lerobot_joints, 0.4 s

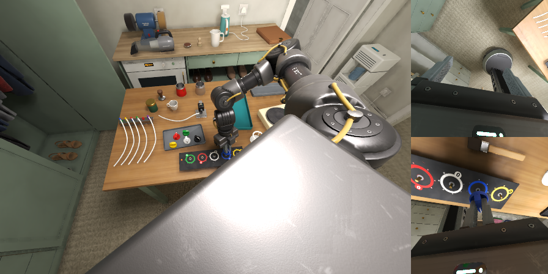R joints 75 52 -114 118 -68 -11 -24, 308 -346 85, -26 0 -97, -4 -100 1, 11. L joints -29 134 21 112 -60 29 140, 447 446 412, 0 0 -100, 0 -100 0, 110. Torso joints 883. Base. Head -38 57. Camera 103 -45 745, 42 -33 -84, -62 -78 0
{"right_j1.pos": 75.2, "right_j2.pos": 51.9, "right_j3.pos": -114.1, "right_j4.pos": 117.9, "right_j5.pos": -68.4, "right_j6.pos": -10.6, "right_j7.pos": -23.8, "right_grip.pos": 10, "left_j1.pos": -28.7, "left_j2.pos": 134.3, "left_j3.pos": 21.4, "left_j4.pos": 112.3, "left_j5.pos": -60.2, "left_j6.pos": 28.9, "left_j7.pos": 139.8, "left_grip.pos": 100, "t1.pos": 883.0, "forward.pos": 0.0, "left.pos": 0.0, "turn_left.pos": 0.0, "pan.pos": -38.4, "tilt.pos": 57.4}

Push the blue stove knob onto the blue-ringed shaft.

{"right_j1.pos": 73.2, "right_j2.pos": 52.0, "right_j3.pos": -114.2, "right_j4.pos": 116.2, "right_j5.pos": -66.6, "right_j6.pos": -11.6, "right_j7.pos": -25.4, "right_grip.pos": 0, "left_j1.pos": -28.6, "left_j2.pos": 134.3, "left_j3.pos": 21.4, "left_j4.pos": 112.5, "left_j5.pos": -60.2, "left_j6.pos": 28.9, "left_j7.pos": 139.9, "left_grip.pos": 100, "t1.pos": 883.0, "forward.pos": 0.0, "left.pos": 0.0, "turn_left.pos": 0.0, "pan.pos": -38.3, "tilt.pos": 57.3}
